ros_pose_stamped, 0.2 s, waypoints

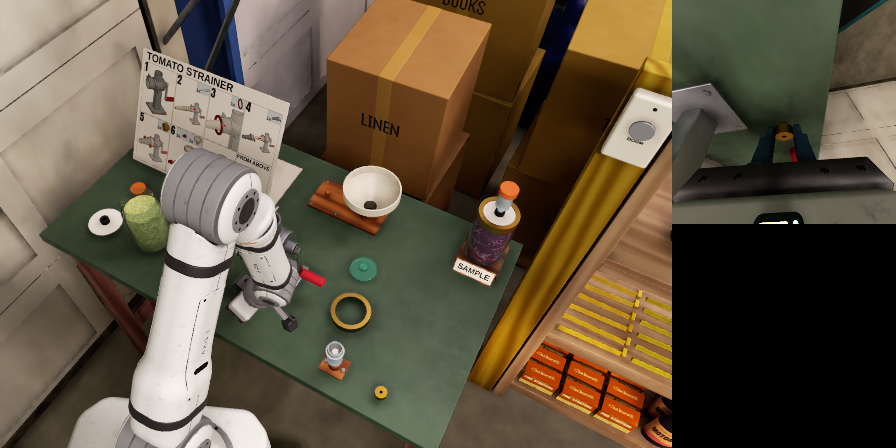R 412 -17 45, 25 45 -86, -87 50 2, 25. Camera -137 -260 1111, 59 4 -81, 9 -100 2
pose: {position: {x: 0.4119, y: -0.0167, z: 0.0453}, orientation: {x: -0.481, y: 0.835, z: 0.141, w: 0.228}}
gripper: {position: 0.0249}

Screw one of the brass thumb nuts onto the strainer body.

pose: {position: {x: 0.3921, y: -0.0073, z: 0.0912}, orientation: {x: -0.495, y: 0.839, z: 0.143, w: 0.175}}
gripper: {position: 0.0188}
